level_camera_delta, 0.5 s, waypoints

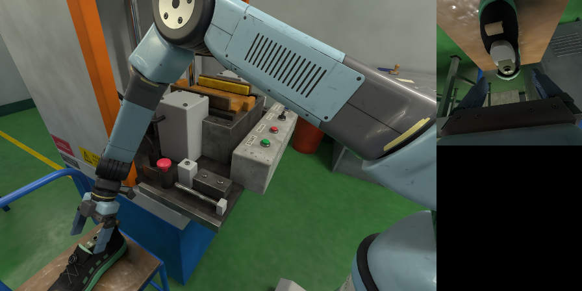R -344 549 319, -29 79 -55, 88 -1 -48, 94. Camera 1173, 3 55 83, 100 -5 0

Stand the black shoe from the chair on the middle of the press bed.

R490565487500501500484
